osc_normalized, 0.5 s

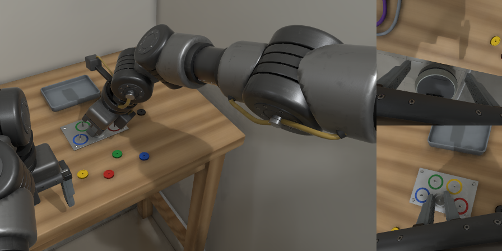R 774 -84 19, 45 23 -86, 45 -89 0, 19. L 603 99 59, 0 0 -100, 0 -100 0, 110. Camera 228 105 574, 56 -45 -69, -57 -82 8

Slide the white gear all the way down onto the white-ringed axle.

[0.001, 0.000, 0.003, 0.000, 0.000, 0.000, 0.37, 0.000, 0.000, 0.000, 0.000, 0.000, 0.000, -1.00]
